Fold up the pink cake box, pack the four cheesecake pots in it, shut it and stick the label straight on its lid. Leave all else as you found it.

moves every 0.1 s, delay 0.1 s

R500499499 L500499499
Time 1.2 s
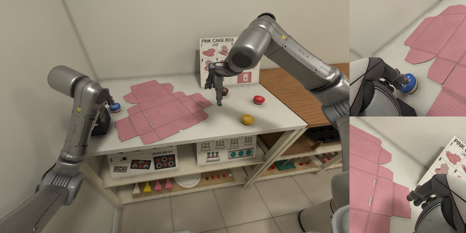C543 R538581369500600500488500599104t509490633i525612635m507613635r489613631e618560317 L424601365500600500512500401104t509510633i525388635m507387635r489387631e406619291 E493543

E492501
E472505
E442511
E409517
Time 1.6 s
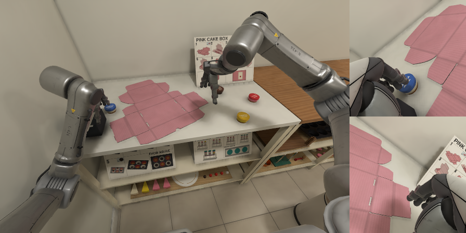C544 R525580372500600500479500598104t509490633i525612635m507613635r489613631e610559328 L411601358500600500521500402104t509510633i525388635m507387635r489387631e401619282 E488544

E380523
E358527
E346529
R500499498 E344530
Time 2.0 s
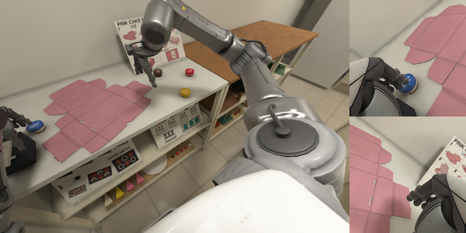C550 R445578365500600500430500572104t509490633i525612635m507613635r489613631e541557373 L356599294500600500570500428104t509510633i525388635m507387635r489387631e387616224 E456550

E351528
E368525
E394520
E428514
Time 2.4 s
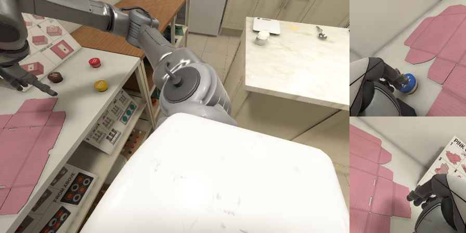C557 R379576315500600500402500521104t509490633i525612635m507613635r489613631e454555374 L345597206500600500598500479104t509510633i525388635m507387635r489387631e410614165 E422557

hold
hold
hold
hold
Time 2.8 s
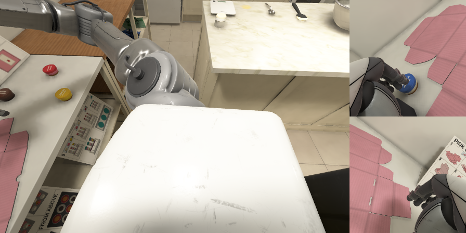C558 R369576298500600500400500507104t509490633i525612635m507613635r489613631e436555367 L350596186500600500600500493104t509510633i525388635m507387635r489387631e420614154 E414558

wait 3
R501497499 L501498499
R501491499e499494499 L501492499e500492500
R501483499e499485499 L501483499e500484500
R501476499e499479499 L501476499e499477500
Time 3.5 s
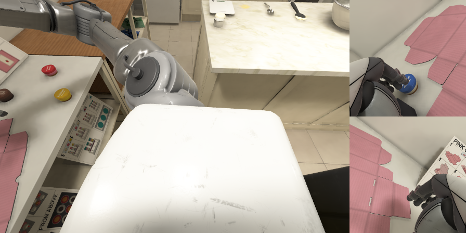C558 R369575298500600500400500507104t509490633i525612635m507613635r489613631e436553367 L350596185500600500600500493104t509510633i525388635m507387635r489387631e420613154 E414558

R502472499e498476499 L502472499e497475501
R501473499e498477499 L501473499e497475501
R501476500e499479499 L501476500e499477500
R501478500e499480499 L501478499e500478500
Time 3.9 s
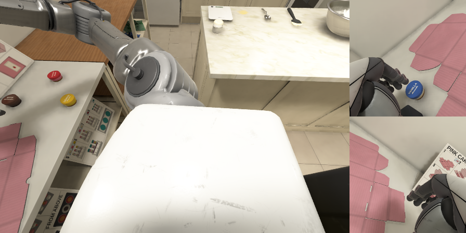C558 R369574298500600500400500507104t509490633i525612635m507613635r489613631e435552367 L350594185500600500600500493104t509510633i525388635m507387635r489387631e419612154 E414558

R501482499e500482499 L501482499e502481499
R501489499e500487499 L501489499e504486499
hold
R501499499
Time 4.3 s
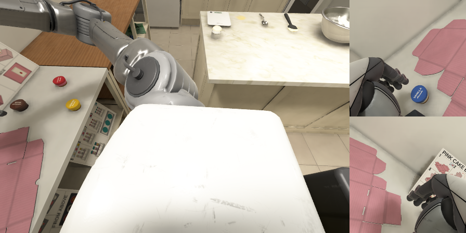C558 R369576298500600500400500507104t509490633i525612635m507613635r489613631e436555367 L350596185500600500600500493104t509510633i525388635m507387635r489387631e420614154 E414558

hold
hold
hold
B500497500
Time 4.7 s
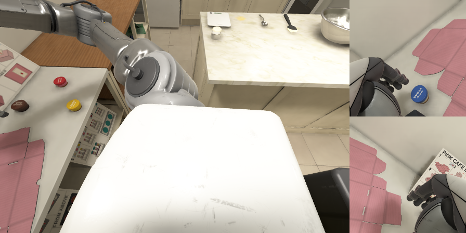C558 R369576298500600500400500507104t509490633i525612635m507613635r489613631e436555367 L350597185500600500600500493104t509510633i525388635m507387635r489387631e420614154 E414558

B499489500
B499477501
B499466502
B498456502
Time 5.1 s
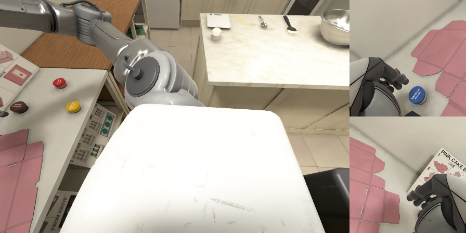C558 R369576298500600500400500507104t509490633i525612635m507613635r489613631e436555369 L350597186500600501600500493104t509510633i525388635m507387635r489387631e420614156 E414558

B497447501
B497441502
B497436502
L501499500 B497433502
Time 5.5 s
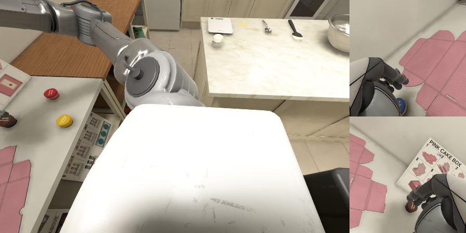C558 R369576298500600500400500507104t509490633i525612635m507613635r489613631e436555367 L350596186500600500600500493104t509510633i525388635m507387635r489387631e420614154 E414558

B497432502
B497434502
B497438502
B498444502
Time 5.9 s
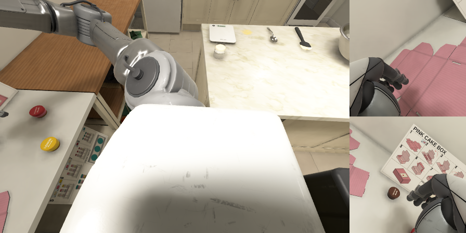C558 R369576298500600500400500507104t509490633i525612635m507613635r489613631e436555370 L350596185500600500600500493104t509510633i525388635m507387635r489387631e420614156 E414558

B498451501
B498461501
B499471501
B499483501
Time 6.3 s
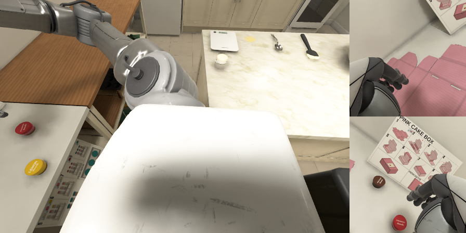C558 R369576297500600499400500507104t509490633i525612635m507613635r489613631e435555367 L350596185500600500600500493104t509510633i525388635m507387635r489387631e420614154 E414558

hold
hold
hold
hold
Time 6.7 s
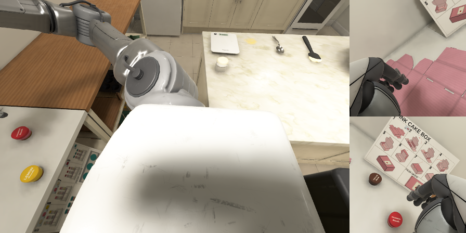C558 R369576298500600500400500507104t509490633i525612635m507613635r489613631e435555367 L350596185500600500600500493104t509510633i525388635m507387635r489387631e420614154 E414558

hold
L501499501 E502499
E515498
E537495
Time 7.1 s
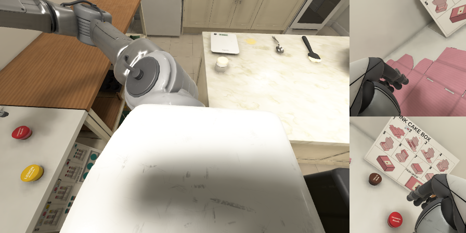C558 R369576298500600500400500508104t509490633i525612635m507613635r489613631e436555367 L350596186500600500600500492104t509510633i525388635m507387635r489387631e420614154 E414558

E566491
R501499498 E595487
E622484
R501499499 L501499499 E643481
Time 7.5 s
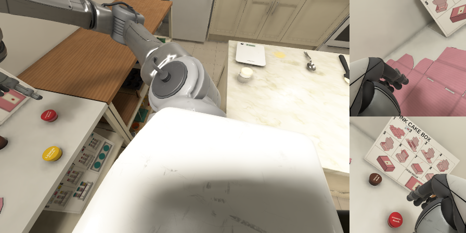C556 R387576325500600500404500530104t509490633i525612635m507613635r489613631e468555377 L343597220500600500596500470104t509510633i525388635m507387635r489387631e404615173 E427556

E659479
E669477
E672477
E669477
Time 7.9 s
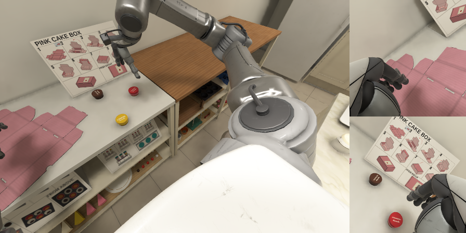C551 R479578374500600500449500586104t509490633i525612635m507613635r489613631e573557359 L375599326500600500551500414104t509510633i525388635m507387635r489387631e389616250 E469551

E659479
E644481
E622484
E596487
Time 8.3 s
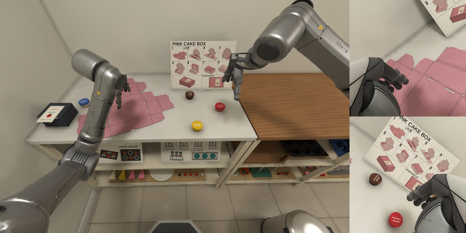C546 R563580359500600500507500600104t509490633i525612635m507613635r489613631e633559293 L451600378500600500493500400104t509510633i525388635m507387635r489387631e420618308 E504546

E565491
hold
hold
hold
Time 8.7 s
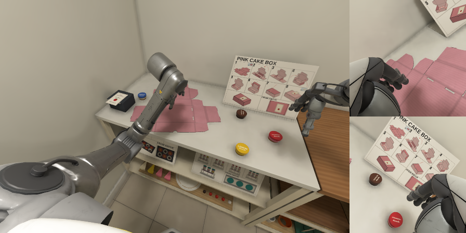C544 R604581328500600500541500591104t509490633i525612635m507613635r489613631e646560242 L505601384500600500459500409104t509510633i525388635m507387635r489387631e451619329 E524543

hold
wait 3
Rt500501500i500502499
Rt502515504i501507497m500507499r500502499
Rt509554503i502524488m499522496r498512496
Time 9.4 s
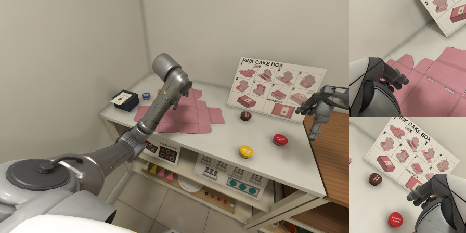C543 R605581327500600500542500591104t509490633i525613635m507613635r489613631e647560241 L506601384500600500458500409104t509510633i525388635m507387635r489387631e452619330 E525543

Rt515587487i503536476m499540485r496528487
Rt517589469i503531475m498536483r494533482
Rt513561465i502518483m499522486r495522486
Ri501506493m499513488r497511491
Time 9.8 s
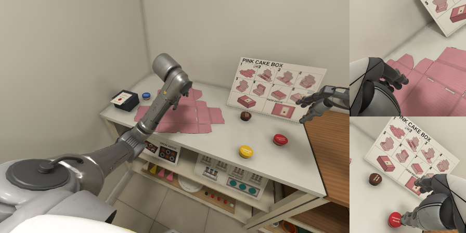C543 R605581327500600500542500591052t526586618i528651609m505656620r483646616e647560241 L506601384500600500458500409104t509510633i525388635m507387635r489387631e452619330 E525543

Ri500500499r499506494
Rt500501498i501494507m500485511r500498502
Rt499494501i502484515m500424524r502455521
Rt498487502i502473521m501387488r506402504
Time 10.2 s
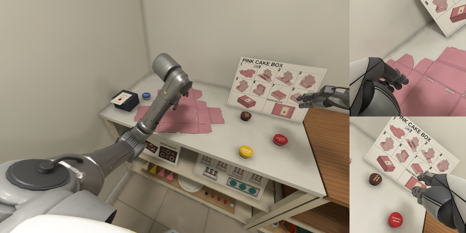C543 R605581327500600500542500591031t530604602i530651610m505651623r482649613e647560241 L506601384500600500458500409104t509510633i525388635m507387635r489387631e452619330 E525543

Rt498486500i502480514m501410444r507400453
Rt498489499i501488507m501461442r505443436
Rt499493500i500490504
Rt500497498
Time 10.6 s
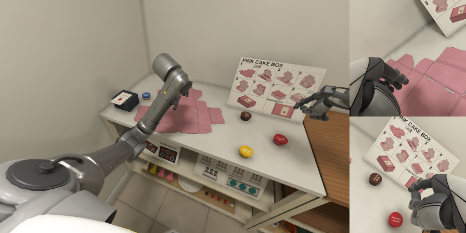C543 R605581327500600500542500591000t528589601i532626628m506543578r489539572e647560241 L506601384500600500458500409104t509510633i525388635m507387635r489387631e452619330 E525543

Rt500498499r500501494
Rt500498501m500500497
R496500499500500501500
R491503499499499504500
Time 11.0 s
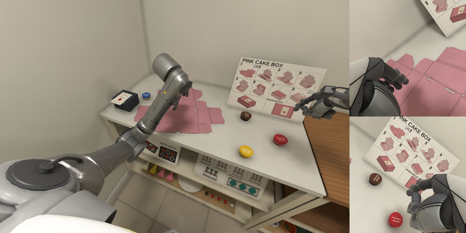C543 R605581327500600500542500591000t528587600i531619631m505543575r489540563e646560241 L506601384500600500458500409104t509510633i525388635m507387635r489387631e452619330 E525543

R485506499498498508500t500499501m500500497e500504501
R480509498497498511500e499504502
R474511497496498515500e499507502
R467512495494498519500m501500497e497510505
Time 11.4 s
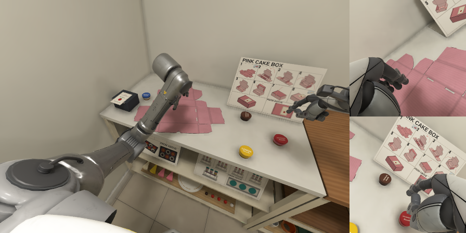C543 R597584327487599496539509592000t527586601i531619631m505543573r489540563e646562242 L506601384500600500458500409104t509510633i525388635m507387635r489387631e452619330 E525543

R461511494493498523500e496512506
R457509494492499527500e496514505
R454505494491500531500e496515504
R453499494488502534500m500500497e496516504
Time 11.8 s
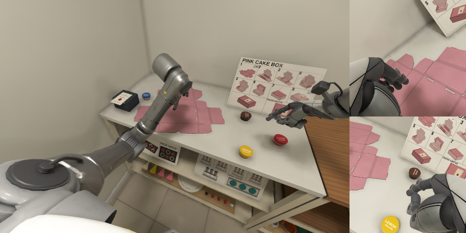C543 R580588324454588486530530590000t527586601i531619631m506543572r489540563e645567243 L506601384500600500458500409104t509510633i525388635m507387635r489387631e452619330 E525543

R453492495486505537500e495517505
R455486499483507540500e494520505
R461480504480510543500e493522505
R469475512477513545500e493523503
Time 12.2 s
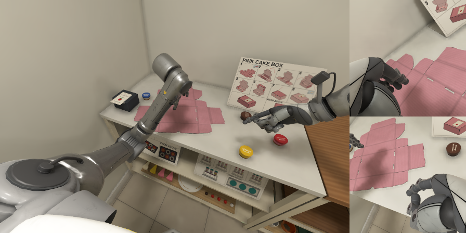C543 R559583323415547475511561579000t527586601i531619631m506543571r489540563e643574245 L506601384500600500458500409104t509510633i525388635m507387635r489387631e452619330 E525543

R479472521474516545500e492524504
R491474530470518546500e491525503
R504480540466520547500e490526503
R513484551465521547500e487528505 L499499499
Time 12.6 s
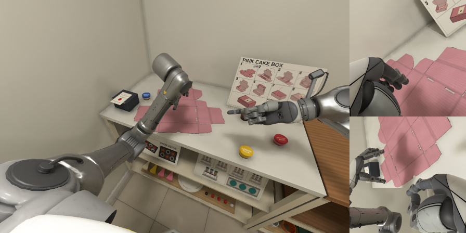C543 R552569334403478493477584549000t527586601i531619631m506543571r489540563e640582247 L506601384500600500458500409104t509510633i525388635m507387635r489387631e452619330 E525543

R516485559467522548500e482532510
R518492565468523548500e477535514
R521505570466524546500e475533517
R524509573465526539500e476523522
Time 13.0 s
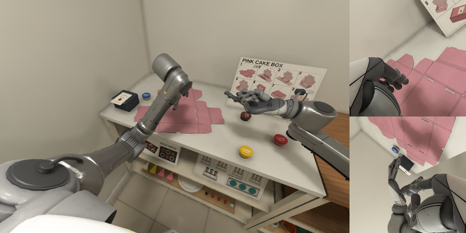C543 R560563362441430541433570524000t527586601i531619631m506543571r489540563e631594252 L506601384500600500458500409104t509510633i525388635m507387635r489387631e452619330 E525543

R525507571465527532500
R524508564465526529500
R522515554465525528500
R518521544466523528500
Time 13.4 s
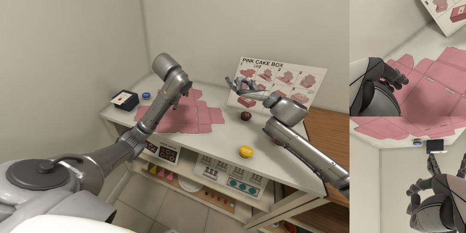C543 R573567393495448585414545523000t527586601i531619631m506543571r489540563e623597264 L506601384500600500458500409104t509510633i525388635m507387635r489387631e452619330 E525543

R513527534467522528500
R508530525468521526500
R503529516469521524500
R499526507471520521500
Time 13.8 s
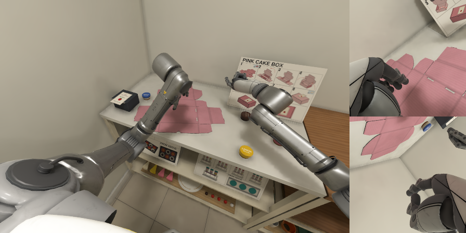C544 R580582407534496594409524534000t527586601i531619631m506543571r489540563e614596274 L506601384500600500458500409104t509510633i525388635m507387635r489387631e452619330 E525543

R495532503472518526500
R490549503470517538500
R484559502470516545500e472504517
R476557498471516545500e475502515
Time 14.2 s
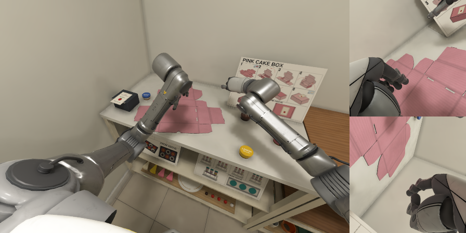C543 R578602409544553573414500551000t527586601i531619631m506543571r489540563e604597282 L506601384500600500458500409104t509510633i525388635m507387635r489387631e452619330 E525543

R472548493473515541500e477502513
R470539491476513535500e479503511
R471531490479511530500e481502509
R474523490482509525500e484501508
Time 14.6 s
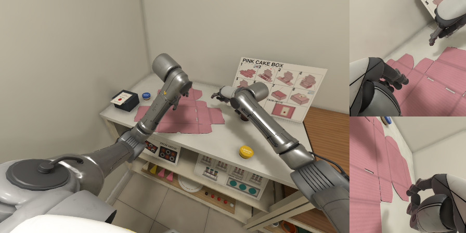C544 R565624405513591539434479572000t527586601i531619631m506543571r489540563e595598286 L506601384500600500458500409104t509510633i525388635m507387635r489387631e452619329 E525543

R478517491485507519500e487500507
R483512493489505514500
R489506495493503509500
R495502496
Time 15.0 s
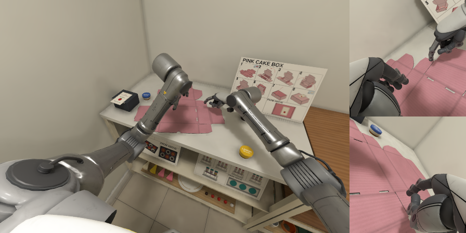C544 R556631402491598519447479582000t527586601i531619631m506543571r489540563e591599287 L506601384500600500458500409104t509510633i525388635m507387635r489387631e452619329 E525543

R499500497499500501500
R500499498
hold
hold
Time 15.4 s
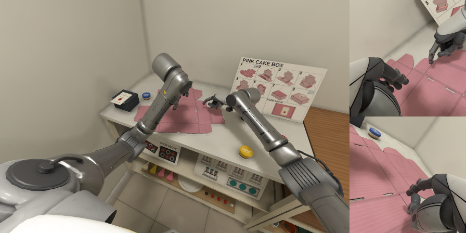C544 R555632401489598517447479583000t527586601i531619631m506543571r489540563e591599287 L506601384500600500458500409104t509510633i525388635m507387635r489387631e452619329 E525543

hold
hold
R501497497
hold
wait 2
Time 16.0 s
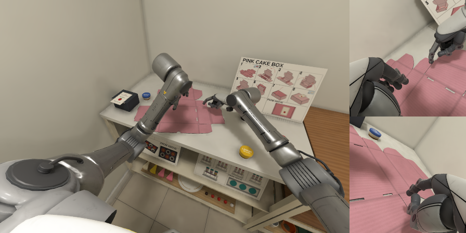C544 R555631401489598517447479582000t527586601i531619631m506543571r489540563e591599287 L506601384500600500458500409104t509510633i525388635m507387635r489387631e452619329 E525543

L495504502500502500500
L488511506500504500500
L478520512501507500500
L471527516501510499500
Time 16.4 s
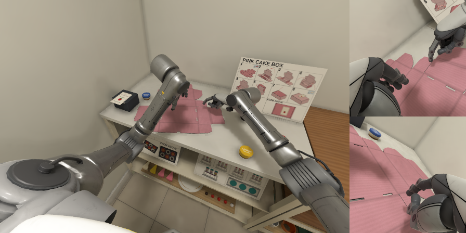C544 R555631401489598517447479582000t527586601i531619631m506543571r489540563e591599287 L503605386500600500455500411104t509510633i525388635m507387635r489387631e446621328 E525543

L467531518501511499500
L465532518501511499500
L466531518501511500500
L468530517501510500500
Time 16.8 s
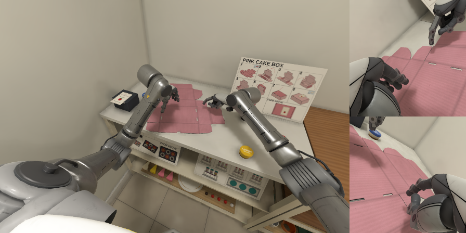C544 R555631401489598517447479582000t527586601i531619631m506543571r489540563e592599287 L489618394501600501441501419104t509510633i525388635m506387635r489387631e432625322 E525543

L476523513501508499500
L484515509501505499500
L492506504
L497501500
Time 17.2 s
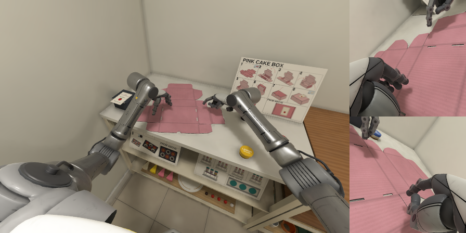C544 R555631401489598517447479582000t527586601i531619631m506543571r489540563e592599287 L480627400501600501433502426104t509510633i525388635m506387635r489387631e425625319 E525543

hold
hold
hold
L501498499500501500500
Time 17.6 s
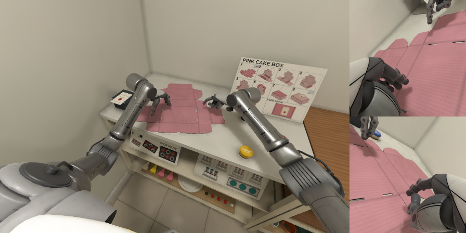C544 R555631401489598517447479582000t527586601i531619631m506543571r489540563e592599287 L479627400501600501433502426104t509510633i525388635m506387635r489387631e425626319 E525543

R501503501 L501502501
R502512504 L502510505
R502521507 L503519507
R503528509 L503526508
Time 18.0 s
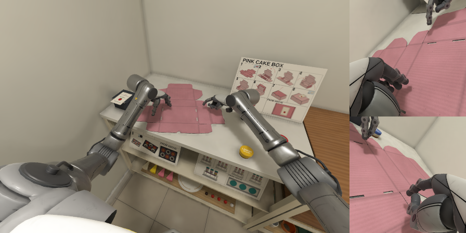C543 R555637403489598517447480582000t527586601i531619631m506543571r489540563e589599288 L480632402501600501432502427104t509510633i525388635m506387635r489387631e426626319 E525543

R502527506 L502526506
R501522502 L501522502
R500514497 L501515499
R500509494500501500500 L500511496
